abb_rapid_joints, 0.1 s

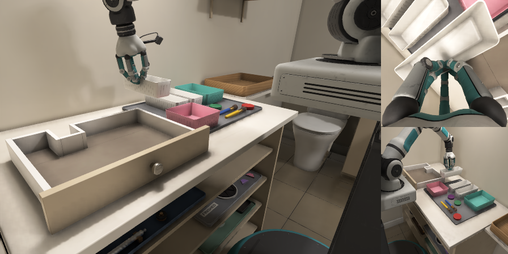R joints -25 46 76 -13 65 -57, 645 214 953, -1 -24 -97, 3 97 -24, 12, tips 0 -11 145, 9 -2 147, 9 13 146, -9 13 147, -10 -2 146. Torso joints 694. Base. Camera -16 703 1103, 59 -71 -38, -76 -65 4
MoveAbsJ [-24.9,45.9,75.8,-13.5,65.1,-56.6], vmax, fine, tool0;
g_MoveTo 11.7;
Set_thumb [0.0,-10.7,145.4];
Set_index [9.4,-2.2,147.2];
Set_middle [8.6,12.9,146.5];
Set_ring [-8.7,12.7,146.5];
Set_little [-10.0,-2.5,146.5];
Set_torso [694.1];
Set_base [0.0,0.0,0.0];

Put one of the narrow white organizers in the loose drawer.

MoveAbsJ [-24.9,46.0,75.7,-13.5,65.2,-56.6], vmax, fine, tool0;
g_MoveTo 0.0;
Set_thumb [0.0,-8.2,143.9];
Set_index [5.5,1.7,144.4];
Set_middle [6.7,8.7,144.6];
Set_ring [-6.3,7.8,144.7];
Set_little [-7.9,1.6,144.5];
Set_base [-0.1,0.0,0.0];
